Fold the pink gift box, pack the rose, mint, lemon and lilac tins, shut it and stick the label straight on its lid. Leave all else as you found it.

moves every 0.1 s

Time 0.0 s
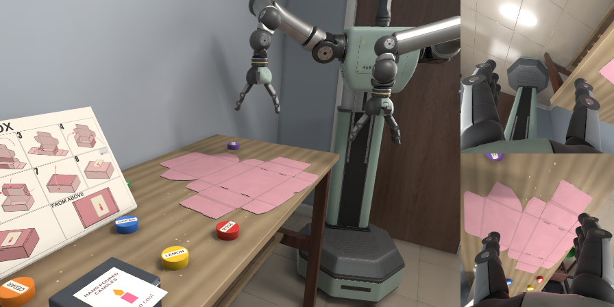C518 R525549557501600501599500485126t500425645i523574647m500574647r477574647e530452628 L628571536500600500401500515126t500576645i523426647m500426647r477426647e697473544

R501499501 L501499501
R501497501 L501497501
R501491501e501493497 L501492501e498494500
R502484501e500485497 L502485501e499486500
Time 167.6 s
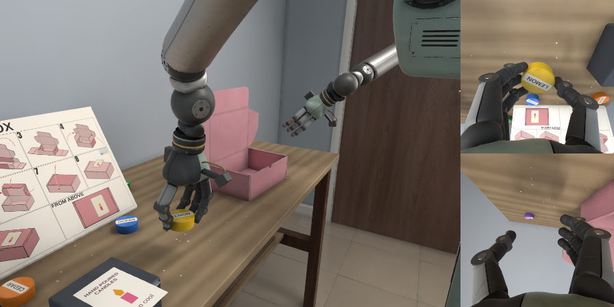C518 R559563556439568541461519410073t500454645i523545647m500544647r477544647e669485567 L475577400487599509442500419049t500535645i523476647m500468647r477479646e508467335

L518488545
L520493548
L520495550501500500500e473503539
L520495551501500501500
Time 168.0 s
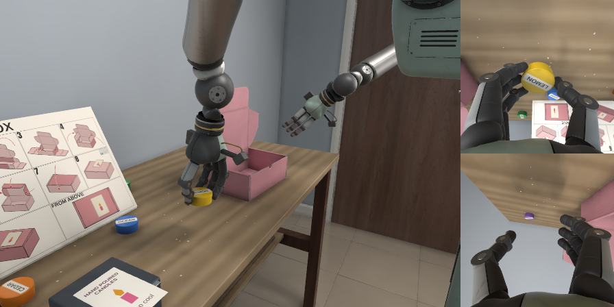C518 R559564556439568541461519410073t500454645i523545647m500544647r477544647e669485567 L482574421486599510441500419049t500535645i523476647m500468647r477479646e499468348

L520495550501500501500
L521496549
L519495549501500500500
L519496550501500501500e484503555
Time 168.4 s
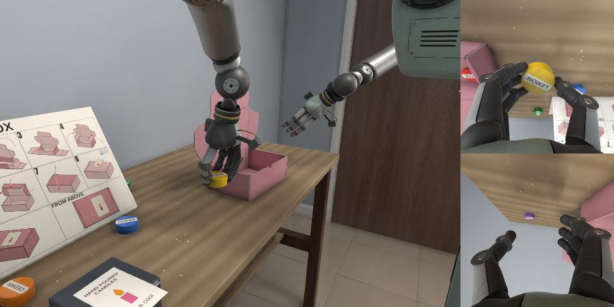C518 R559563556439568541461519410073t500454645i523545647m500544647r477544647e669485567 L491572443485598511441500419049t500535645i523476647m500468647r477479646e489471369

L520496551
L519496550
L519497550501500500500
L520497549501500501500
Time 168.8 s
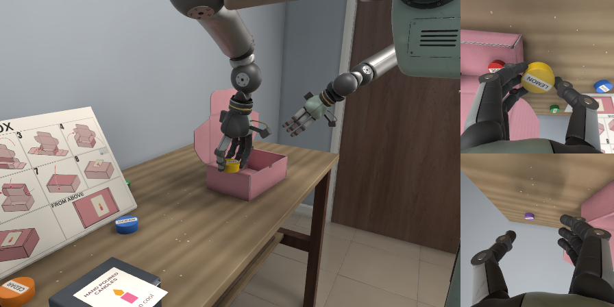C518 R559564556439568541461519410073t500454645i523545647m500544647r477544647e669485567 L500571468484598512442500419049t500535645i523476647m500468647r477479646e486473393

L520497549e504502557
L519497548501500501500e508502554
L519497549e511502552
L521499550e515496555
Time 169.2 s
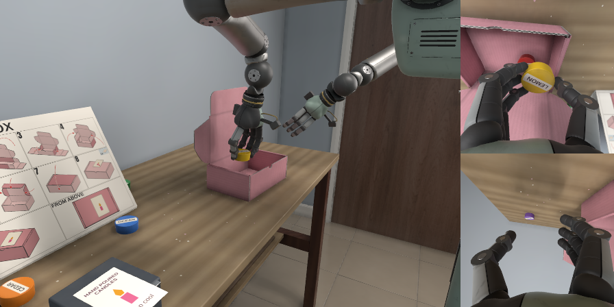C518 R559564556439568541461519410073t500454645i523545647m500544647r477544647e669485567 L508570490483598512442500419049t500535645i523476647m500468647r477479646e489474417

L520498549e518492553
L519500547501501501500e520496547
L515506540e522504541
L511514531
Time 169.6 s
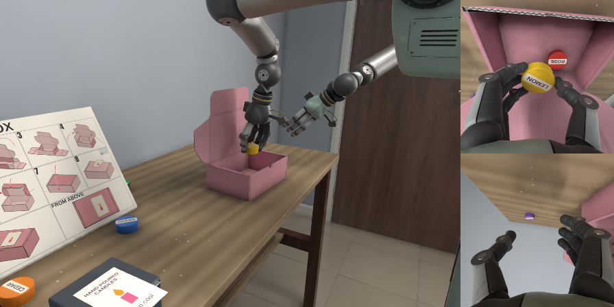C518 R559564556439568541461519410073t500454645i523545647m500544647r477544647e669485567 L515571508482598513441499419049t500535645i523476647m500468647r477479646e498472438

L505526519
L500536508
L497541502
L497540500501499500500
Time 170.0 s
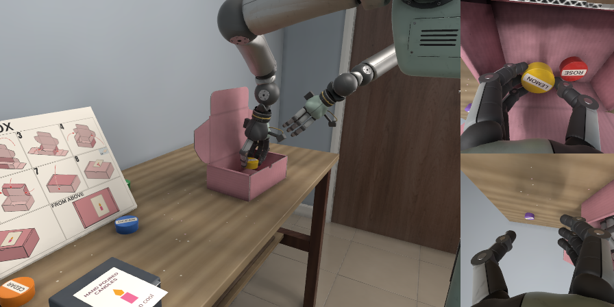C518 R559564556439568541461519410073t500454645i523545647m500544647r477544647e669485567 L515586514482597513441499419049t500535645i523476647m500468647r477479646e504482444

L499529499
L500518499t500492498i500505498m500505499r500503499
L500508499t500497500i500502500m500502500r500501500
Lt500501500i500499500m500499500r500499500
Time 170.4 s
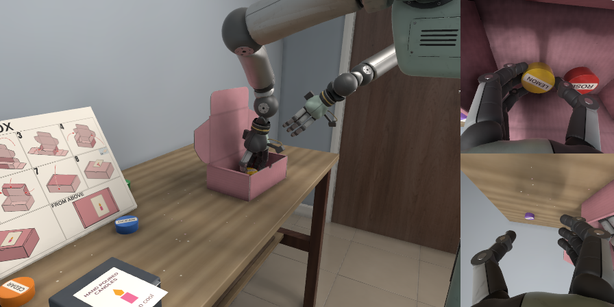C518 R559564556439568541461519410073t500454645i523545647m500544647r477544647e669485567 L515595514482597513441500419050t500536645i523476647m500468647r477479646e506487445

L500499498
Lt500501500i500499500m500499500r500499500
Li500499500m500499500r500499500
Lt500503500i500497500m500497500r500497500
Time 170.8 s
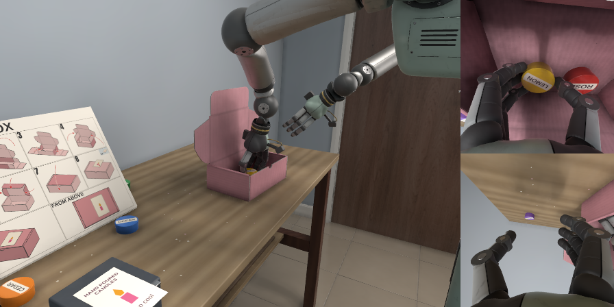C518 R559564556439568541461519410073t500454645i523545647m500544647r477544647e669485567 L515595514482597513441500419053t500537645i523474647m500466647r477477647e506487445

Lt500507500i500490500m500494500r500490500
Lt500507500i500488500m500494500r500487500
Lt500504500i500489500m500496500r500487500
Lm500499500
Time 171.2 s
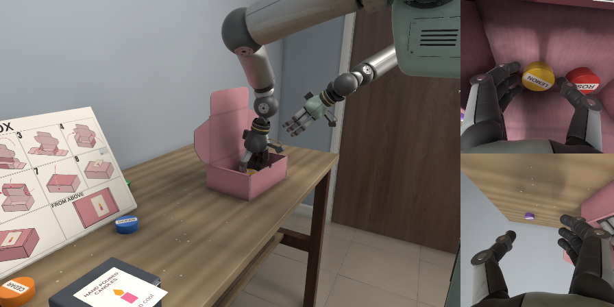C518 R559564556439568541461519410073t500454645i523545647m500544647r477544647e669485567 L515595514482597513441500419064t500543645i523463647m500461647r477465647e506487444

Li500497500
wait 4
L500499498
hold
L500499498
hold
hold
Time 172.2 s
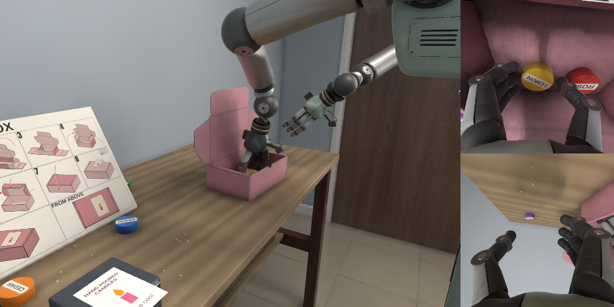C518 R559564556439568541461519410073t500454645i523545647m500544647r477544647e669485567 L515595514482597513441500419064t500543645i523462647m500461647r477462647e506487444

L501479498
L502459497
L502451497
L505453496t500499500
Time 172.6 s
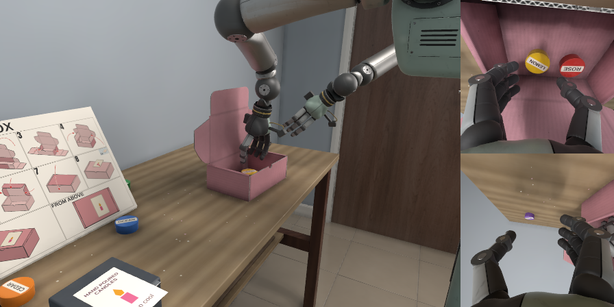C518 R559563556439568541461519410073t500454645i523545647m500544647r477544647e669485567 L516579513482597514442500419064t500543645i523462647m500461647r477462647e502480442

L512456494501501501500t500498500e495475501
L521462490502502503500t500497500e498468505
L531469485503502505500e504460512
L537474483504502506500e510458518
